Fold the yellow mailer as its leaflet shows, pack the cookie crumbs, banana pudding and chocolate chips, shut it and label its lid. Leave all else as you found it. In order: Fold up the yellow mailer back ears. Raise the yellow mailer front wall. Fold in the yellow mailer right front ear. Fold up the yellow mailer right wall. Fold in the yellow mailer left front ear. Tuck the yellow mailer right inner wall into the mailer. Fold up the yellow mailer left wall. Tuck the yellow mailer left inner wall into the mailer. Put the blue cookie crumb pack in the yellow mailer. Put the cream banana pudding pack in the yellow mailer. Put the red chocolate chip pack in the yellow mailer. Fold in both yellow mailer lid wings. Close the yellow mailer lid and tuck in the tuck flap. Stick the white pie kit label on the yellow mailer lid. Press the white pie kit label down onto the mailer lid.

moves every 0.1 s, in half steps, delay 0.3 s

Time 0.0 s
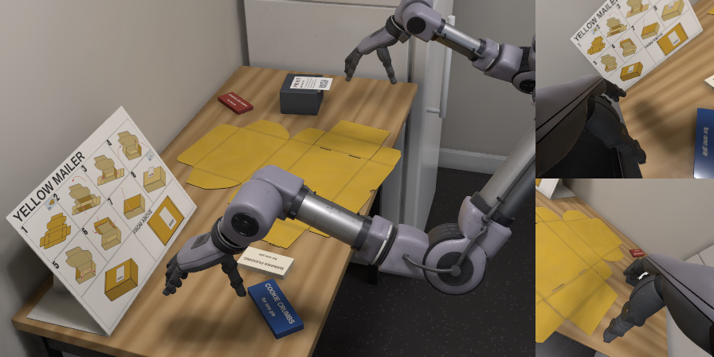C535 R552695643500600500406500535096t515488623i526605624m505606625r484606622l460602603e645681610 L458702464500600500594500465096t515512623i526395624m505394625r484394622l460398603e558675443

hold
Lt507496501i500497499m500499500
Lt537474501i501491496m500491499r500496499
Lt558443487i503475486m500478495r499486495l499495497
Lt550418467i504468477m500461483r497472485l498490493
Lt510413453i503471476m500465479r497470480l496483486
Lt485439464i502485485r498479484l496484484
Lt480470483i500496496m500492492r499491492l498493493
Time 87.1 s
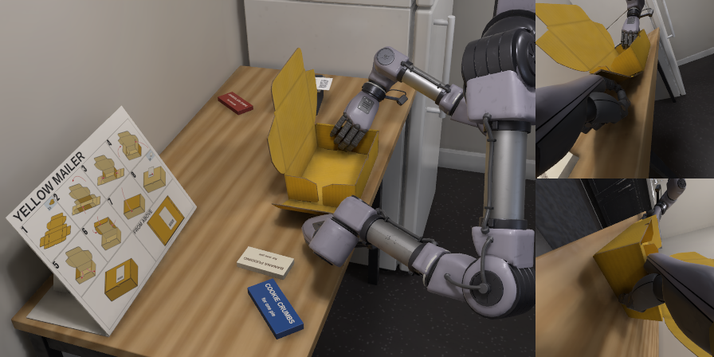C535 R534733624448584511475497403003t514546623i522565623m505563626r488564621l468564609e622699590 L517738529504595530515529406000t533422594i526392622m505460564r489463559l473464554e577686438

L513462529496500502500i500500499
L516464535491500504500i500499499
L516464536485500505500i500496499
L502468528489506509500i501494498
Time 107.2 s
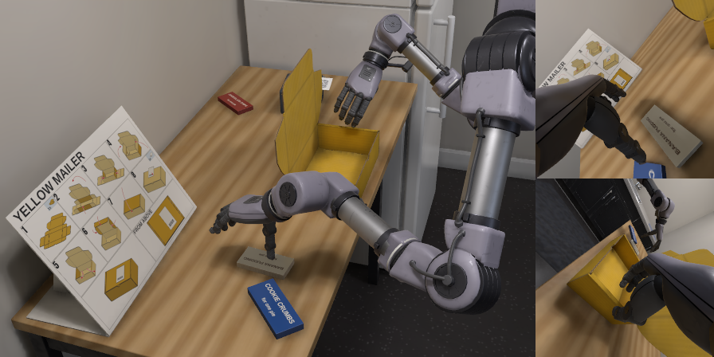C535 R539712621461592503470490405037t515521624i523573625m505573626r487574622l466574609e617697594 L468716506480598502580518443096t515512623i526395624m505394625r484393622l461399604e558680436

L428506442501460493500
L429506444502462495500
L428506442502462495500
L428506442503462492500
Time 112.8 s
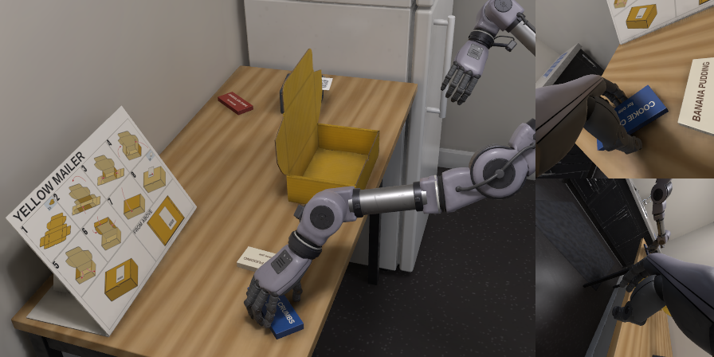C535 R611712643461592503470490405037t515521624i523573625m505573626r487574622l466574609e688697615 L486735482500600500591500541068t515495624i524412626m505412625r486412622l464413610e589672496

Lt500496500i500504500m500505500r500505500l501504500
Lt500496500i500504500m500505500r500505500l501504500
Lt500496500i500505500m500505500r500505500l501504500
Lt500501500i500505500m500499500r500505500l501504500
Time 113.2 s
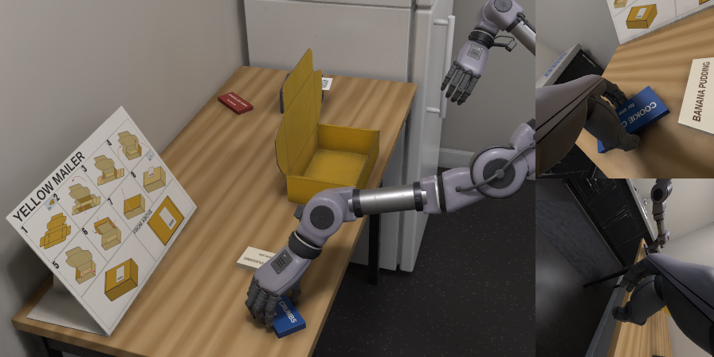C535 R611712643461592503470490405037t515521624i523573625m505573626r487574622l466574609e688697615 L486735482500600500591500541058t515490624i524417626m505417625r486418622l465419610e589672496

Li500501500m500499500r500499500l501504500
Lt500494500i500501500m500501500r500501500l500502500
Lt501488499i500503499m500504499
Lt501484498i500505499m500504499
L499496498t501487499i500506500r500502499
L499476498t500487499i499508500m500505500r500503499l500501500
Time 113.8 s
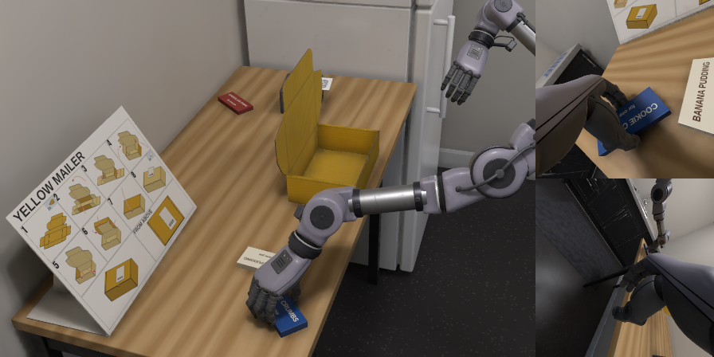C535 R611712643461592503470490405037t515521624i523573625m505573626r487574622l466574609e688697615 L486735482500600500591500541055t515489624i524420625m505420625r486421622l466424610e589672496

L499454498
L500442500r500502500
L499444503l500501500
L500462500
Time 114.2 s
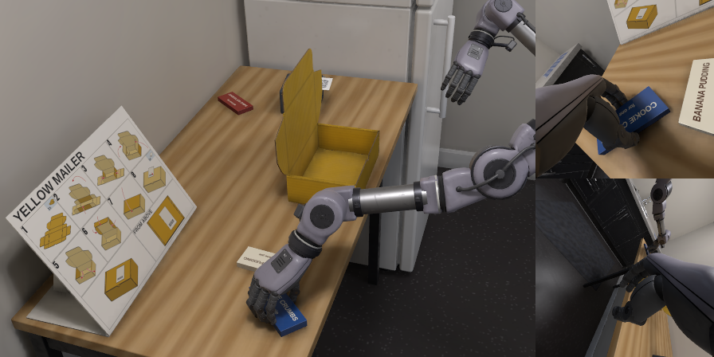C535 R611712643461592503470490405037t515521624i523573625m505573626r487574622l466574609e688697615 L486730482500600500591500541052t515488624i523420626m505421625r486421621l466425610e590672493

L500484500
hold
hold
hold
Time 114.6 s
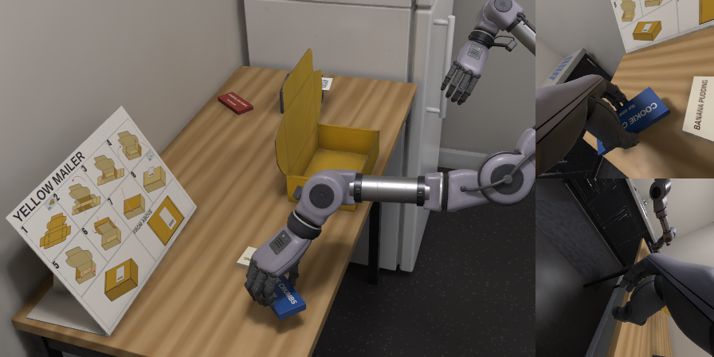C535 R611712643461592503470490405037t515521624i523573625m505573626r487574622l466574609e688697615 L486722482500600500591500541052t515488624i523421626m505421626r486421622l466426610e591672490

hold
L497500499
L497498499
L497498499
hold
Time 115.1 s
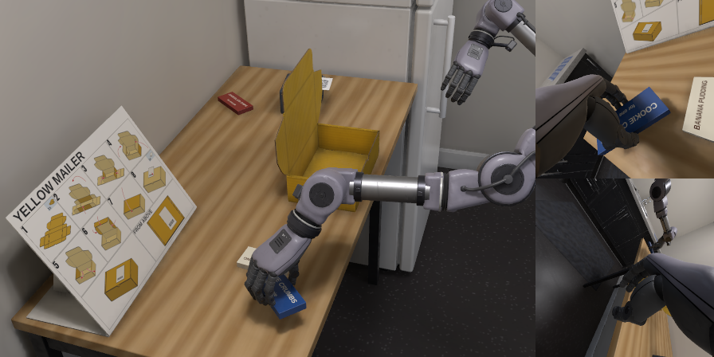C535 R611712643461592503470491405037t515521624i523573625m505573626r487574622l466574609e688697615 L486722482500600500591500541052t515488624i523421626m505421626r486421622l466426610e591672490

hold
hold
L513488543500508500500
L528478586500516500500
L538476608500522500500
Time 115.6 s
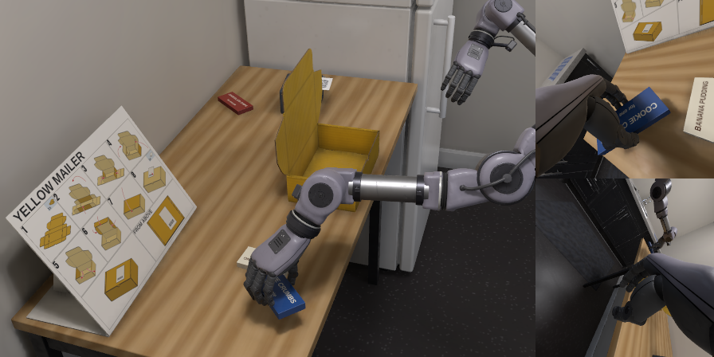C535 R611712643461592503470490405037t515521624i523573625m505573626r487574622l466574609e688697615 L486722482500600500591500541052t515488624i523421626m505421626r486421622l466426610e590672490

L537476606500522500500
L535474603500522500500
L534474605502522499500
L535474607502522499500
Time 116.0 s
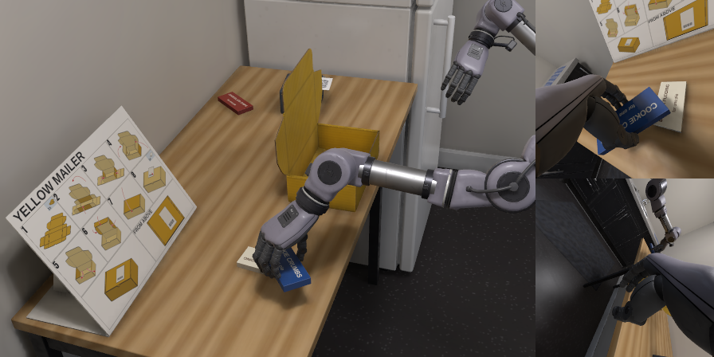C535 R611712643461592503470491405037t515521624i523573625m505573626r487574622l466574609e688697615 L492717501500600500596500528052t515488624i523421626m505421626r486421622l466426610e596678492

L534474605502520499500
L536476604500520500500
L536480604500522500500
L536486609499522498500
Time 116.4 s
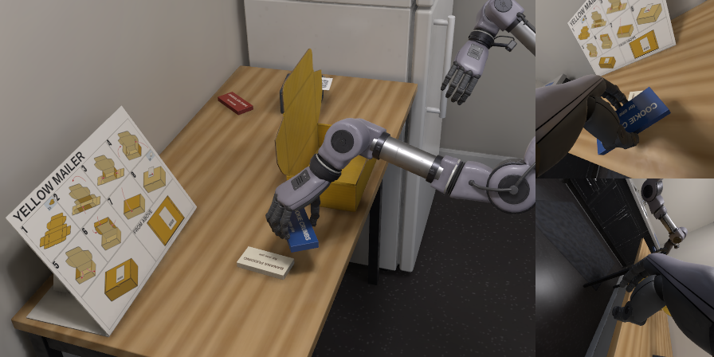C535 R611712643461592503470491405037t515521624i523573625m505573626r487574622l466574609e688697615 L500712523500600500599500514052t515488624i523421626m505421626r486421622l466426610e600683501

L535490607501522497500t502486499
L536494609502522499500
L536498604500522500500
L536500604500520500500
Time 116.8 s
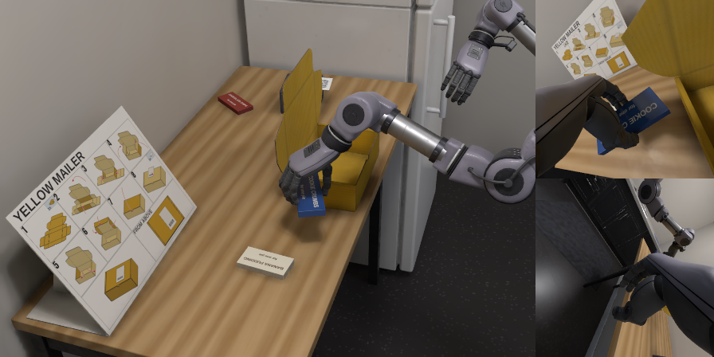C535 R611712643461592503470491405037t515521624i523573625m505573626r487574622l466574609e688697615 L507709546500600500600500498052t515488624i523421626m505421626r486421622l466426610e603687516

L535500607502520499500
L535500607502522499500
L536500609500522500500
L535500607500522500500
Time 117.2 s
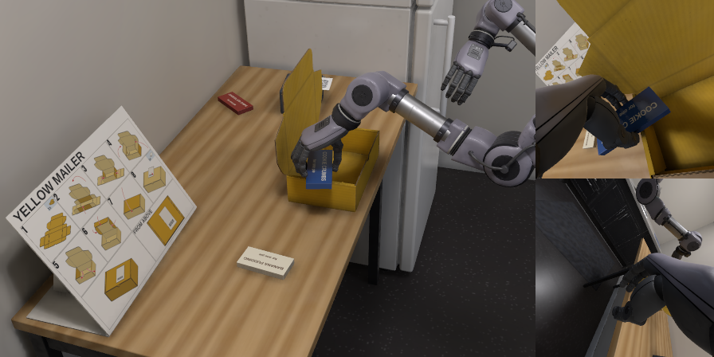C535 R611712643461592503470491405037t515521624i523573625m505573626r487574622l466574609e688697615 L516709571500600500598500481052t515488625i523420626m505421626r486421622l466426610e608687532

L533500597500520500500
L521498561
L508500523502504499500
Lt500487499m500505499
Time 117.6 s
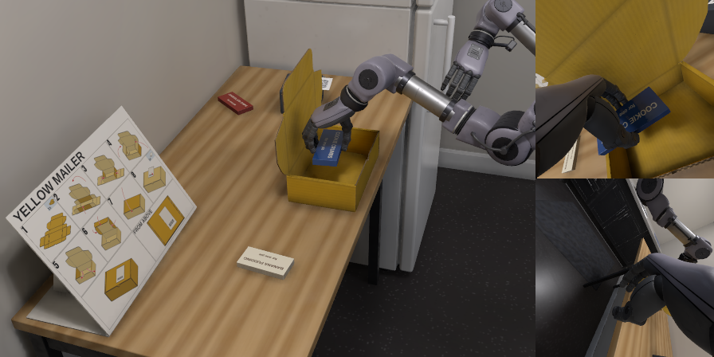C535 R611712643461592503470491405037t515521624i523573625m505573626r487574622l466574609e688697615 L523709592500600500594500466052t516488625i523420626m505421626r486421622l466426610e614684547

hold
L500504500
L499526503
L495552504
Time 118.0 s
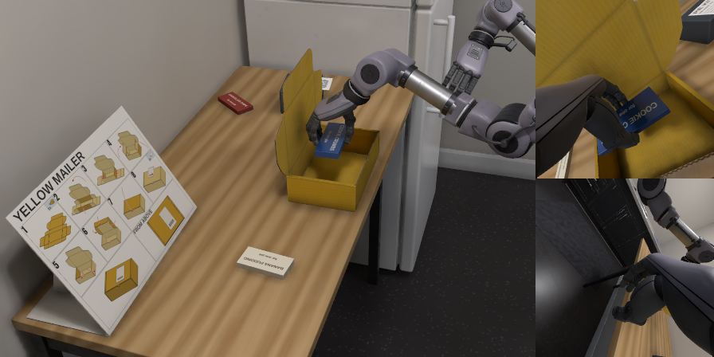C535 R611712643461592503470490405037t515521624i523573625m505573626r487574622l466574609e688697615 L523709593500600500594500466052t515488625i523420626m505421625r486421622l466426610e614684548

L496568502
L498568501
L500570500
L500566500
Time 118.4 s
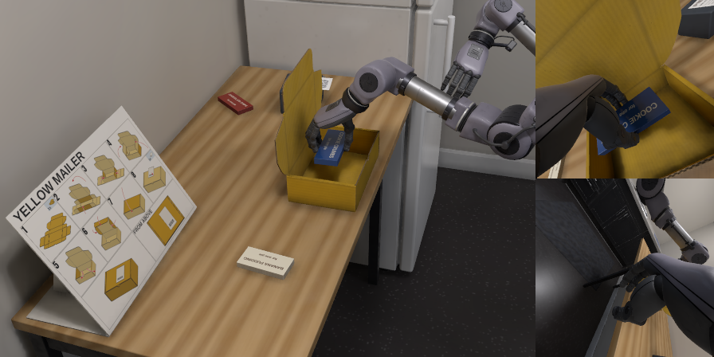C535 R611712643461592503470491405037t515521624i523573625m505573626r487574622l466574609e688697615 L523717594500600500594500466052t515488625i523421626m505421625r486421622l466426610e615685547

L500554500
L500538500
L500518500
hold
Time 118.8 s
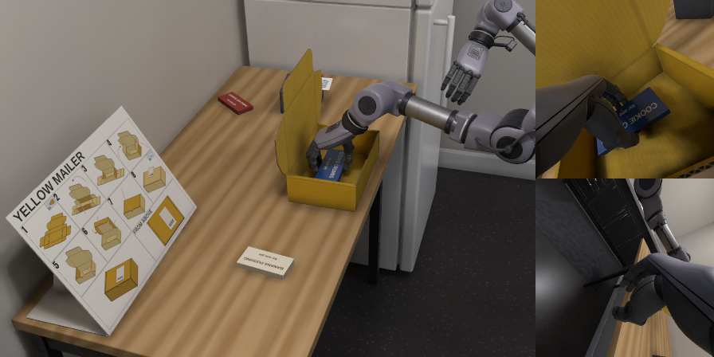C535 R611712643461592503470491405037t515521624i523573625m505573626r487574622l466574609e688697615 L523731594500600500594500466052t515488625i523421626m505421625r486421622l466426610e616686546

hold
L500500500t500490499i500505499m500503499
Lt500497500i500502500m500501500r500501500
Lt500501500i500499500m500499500r500499500
Ll500499500
Li500499500m500499500r500499500l500498500
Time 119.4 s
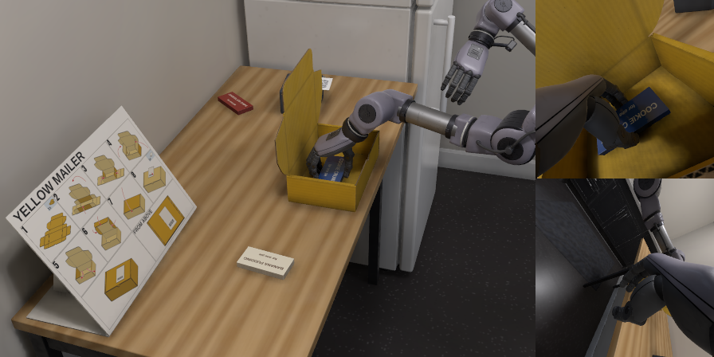C535 R611712643461592503470490405037t515521624i523573625m505573626r487574622l466574609e688697615 L523734594500600501594500466055t515490625i524419626m505420626r486420622l466426610e616686546

Lt500501500i500499500m500499500r500498500
Lt500502500i500497500m500497500r500497500l499496500
Lt500506500i501494500m500493500r499493500l499494500
Lt500508500i501491500m500491500r499490500l497487499
Lt500509500i501490500m500489500r499489500l497486498
Lt500510500i501490500m500489500r499489500l497487497
Lt500510500i501490500m500489500r499490500l498490496
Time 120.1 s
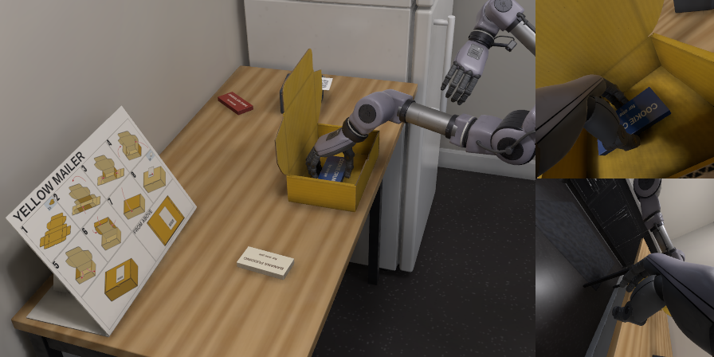C535 R611712643461592503470490405037t515521624i523573625m505573626r487574622l466574609e688697615 L523733594500600501594500466068t515495625i524413626m505413626r486413622l464417610e616686546

Lt500510499m500490500r499491500l498492496
Lt501507498i501492498m500492499r499492500l498493496
hold
Lr500497500l499497498
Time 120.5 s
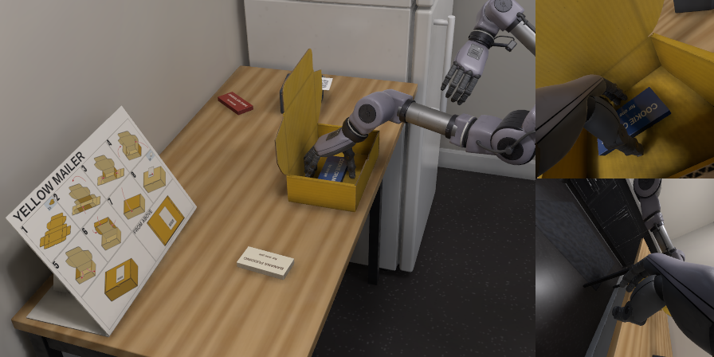C535 R611712643461592503470490405037t515521624i523573625m505573626r487574622l466574609e688697615 L523733594500600501594500466094t515508624i525399626m505399626r484399622l461402605e616686546

Li500499500m500498500
hold
hold
hold
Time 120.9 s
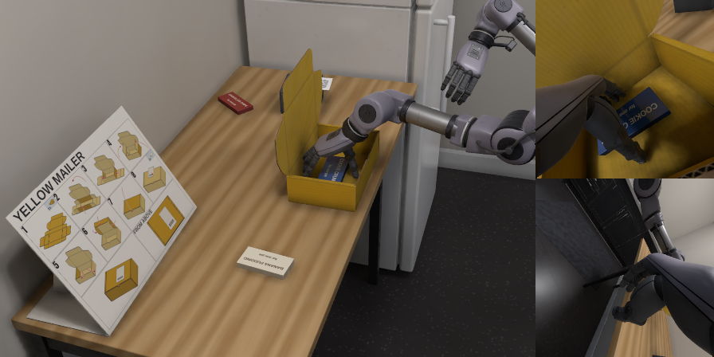C535 R611712643461592503470490405037t515521624i523573625m505573626r487574622l466574609e688697615 L523734594500600501594500466096t515512623i526394624m505395625r484394622l461401605e616686546

Lm500499500
hold
hold
Lm500499500
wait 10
Lm500499499
hold
hold
hold
hold
hold
hold
hold
Lm500498500
hold
hold
hold
hold
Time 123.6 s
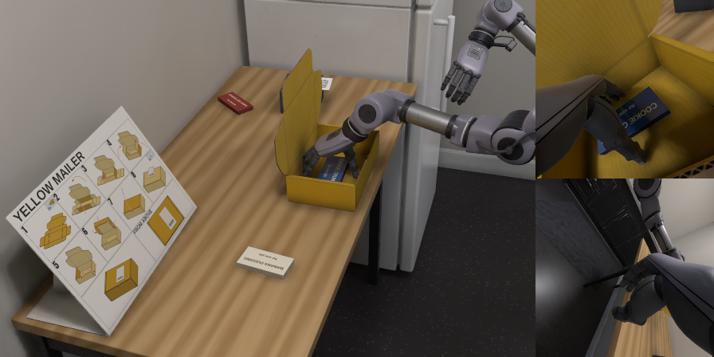C535 R611712643461592503470490405037t515521624i523573625m505573626r487574622l466574609e688697615 L523733594500600501594500466096t515512623i526394624m505393626r484394622l461400604e616686546

Lm500500501
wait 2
Lm500501500
hold
Lm500501499
hold
L500492500
L500456500
L499418498498498501500
L495398489498488501500
L493406475500476500500
L486432449500468500500
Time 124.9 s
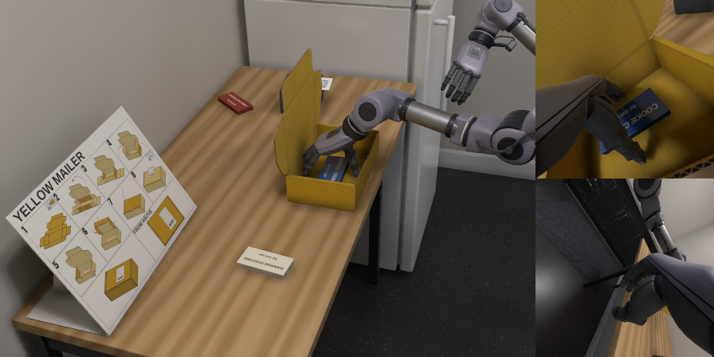C535 R611712643461592503470490405037t515521624i523573625m505573626r487574622l466574609e688697615 L523725593500600500594500466096t515512623i526394624m505394625r484394622l461400604e616686546

L482462425499464498500
L478484411499462498500
L475496406499462498500
L474500404500462500500
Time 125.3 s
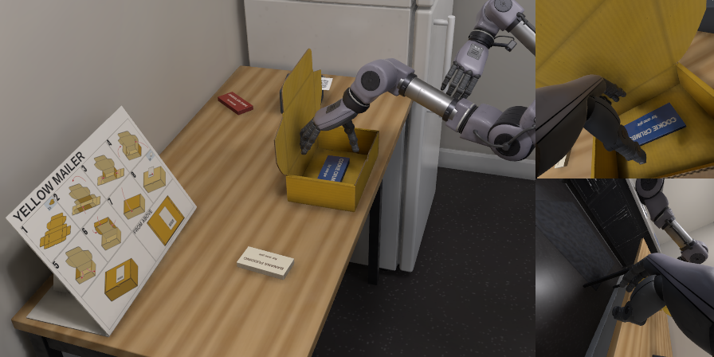C535 R611712643461592503470490405037t515521624i523573625m505573626r487574622l466574609e688697615 L521711586499600500599501483096t515512623i526394624m505394625r484394622l461400604e614685545

L475500406500462500500
L476500408498462501500
L475500406498462501500
L476502408500462500500
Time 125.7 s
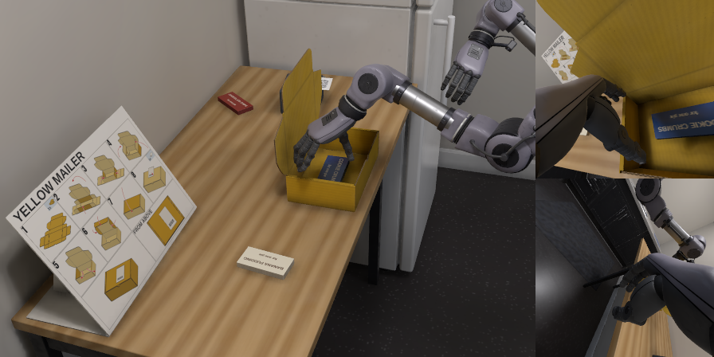C535 R611712643461592503470490405037t515521624i523573625m505573626r487574622l466574609e688697615 L515710564500600501599500514096t515512623i526394624m505394625r484394622l461400604e610687535

L475506406500462500500
L476510408499464498500
L476514408499464498500
L476516408498462501500
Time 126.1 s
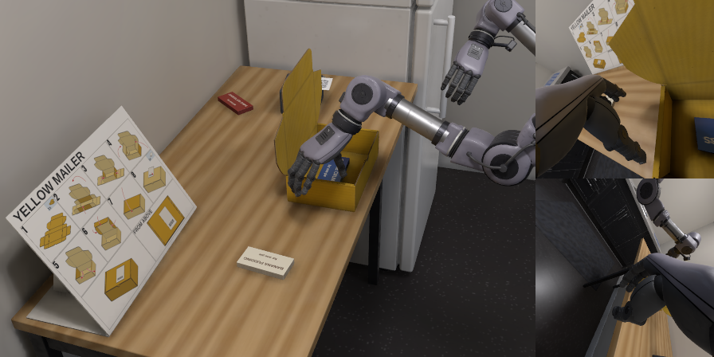C535 R611712643461592503470490405037t515521624i523573625m505573626r487574622l466574609e688697615 L510710544500600501591500541096t515512623i526394624m505394625r484394622l461399604e605687524

L478518407498462501500
L478518411500462500500
L477518410500462500500
L477518410498464501500
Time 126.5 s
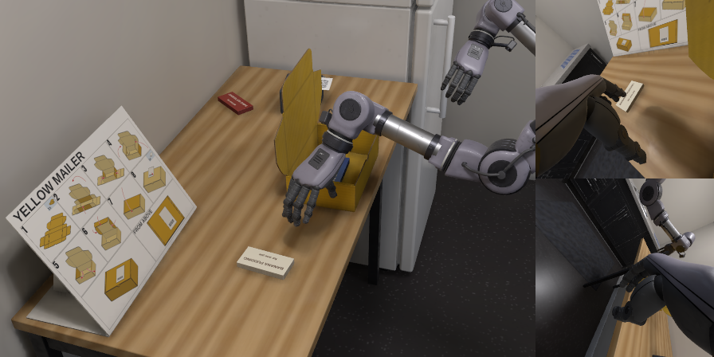C535 R611712643461592503470490405037t515521624i523573625m505573626r487574622l466574609e688697615 L505714525500600500577500564096t515512623i526394624m505394625r484394622l461399604e600684515

L476518408498462501500
L476518408500462500500
L477516416500466500500
L487510447498478501500
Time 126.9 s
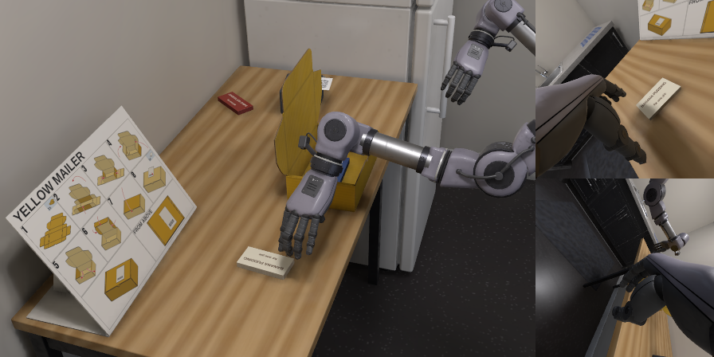C535 R611712643461592503470490405037t515521624i523573625m505573626r487574622l466574609e688697615 L500718505500600500556500583096t515512623i526394624m505394625r484394622l461399604e594679508

hold
hold
L501500502
hold
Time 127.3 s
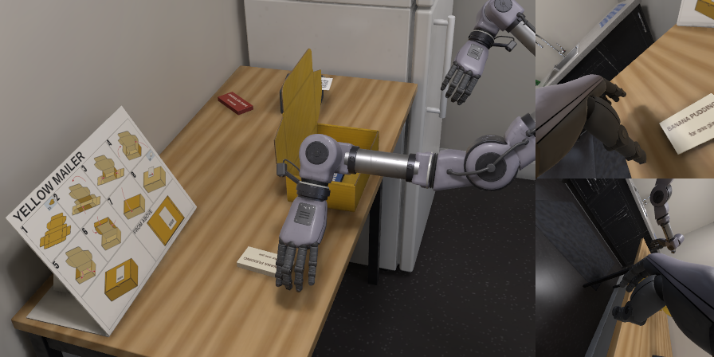C535 R611712642461592503470490405037t515521624i523573625m505573626r487574622l466574609e688697615 L497720494500600500541500591096t515512623i526394624m505394625r484394622l461399604e589674507

hold
B503499500
B513496500
B527491500
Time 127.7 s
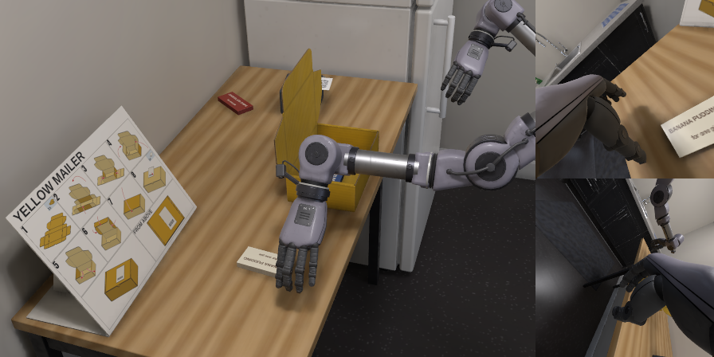C535 R611712643461592503470490405037t515521624i523573625m505573626r487574622l466574609e688697615 L497720494500600500542500591096t515512623i526394624m505394625r484394622l461399604e589674507

B541486500
B548483500
B547484500
B538487500
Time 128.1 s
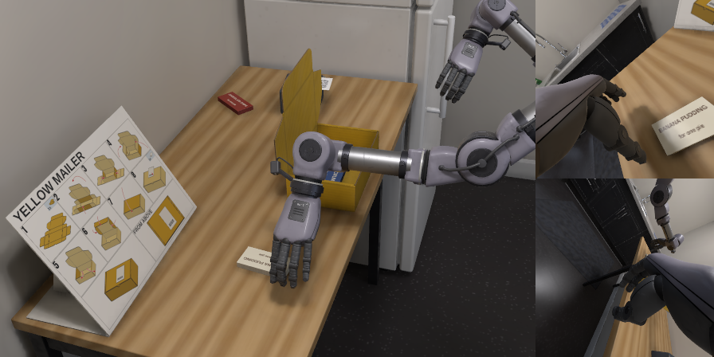C535 R603712653461592503470491405037t515521624i523573625m505573626r487574622l466574609e682697623 L489720504500600500542500591096t515512623i526394624m505394625r484394622l461399604e584674515

B523492500
hold
hold
hold
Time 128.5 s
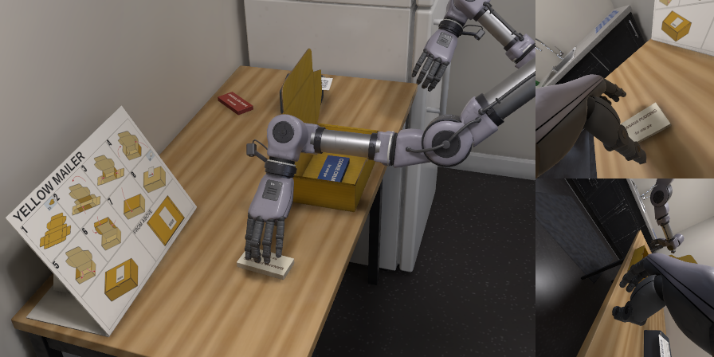C535 R594712666461592503470491405037t515521624i523573625m505573626r487574622l466574609e672697637 L480719517500600500542500591096t515512623i526394624m505394625r484394622l461399604e573674529

hold
hold
hold
hold
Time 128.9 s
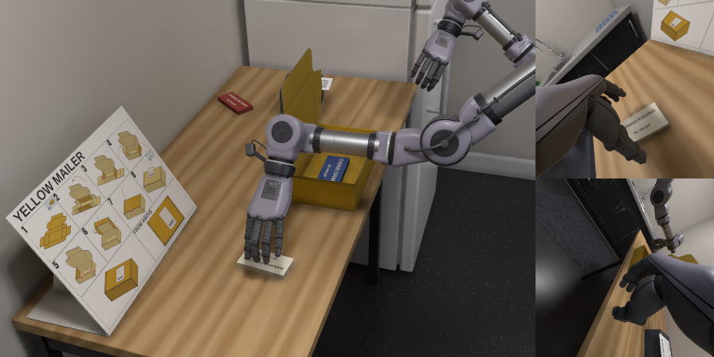C535 R595712665461592503470491405037t515521624i523573625m505573626r487574622l466574609e672697637 L481720516500600500542500591096t515512623i526394624m505394625r484394622l461399604e574674529

hold
hold
hold
hold
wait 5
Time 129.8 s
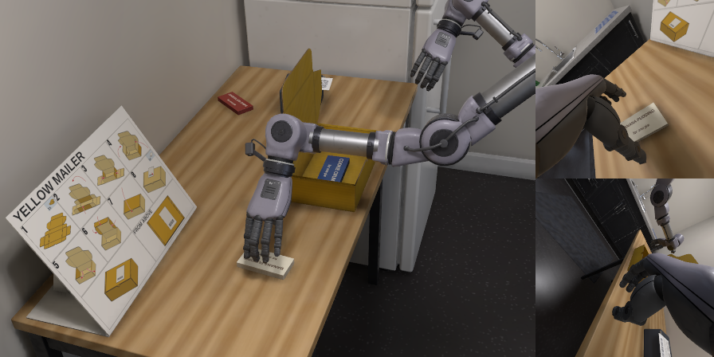C535 R595712665461592503470490405037t515521624i523573625m505573626r487574622l466574609e672697637 L481720516500600500542500591096t515512623i526394624m505394625r484394622l461399604e574674529

L498536495t500493501i500502500m500502500r500502500l500502501
L495570489t500489501i500505501m500506500r500505500l501504502
L498568490t499490501i499505501l501504502
L498542496t499492500i499507500m500506500r500504500l501505502
L498528501t500493500m500506500r500504500l501505502
L501524502t500493500i500505500m500506500r500504500l501505502
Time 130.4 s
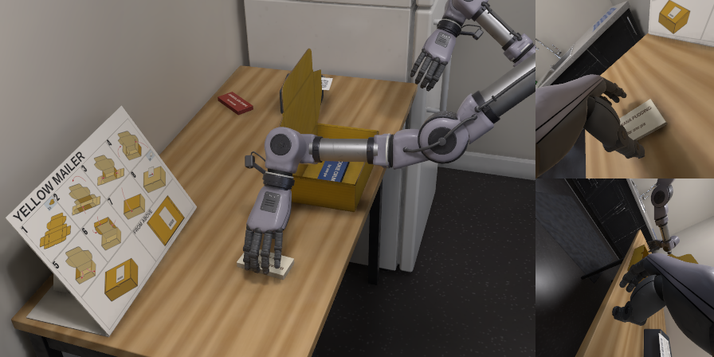C535 R595712665461592503470491405037t515521624i523573625m505573626r487574622l466574609e672697637 L480730514500600500542500591089t515502624i525399625m505399625r484398622l462404606e573673531

L502516499t500493500i499505500m500506500r500504500l501505501
Lt500493500i499506500m500506500r500504500l501504500
Lt500494500i499505500m500505500r500504500l501505500
Lt500494500i499506500m500505500r500504500l501504500
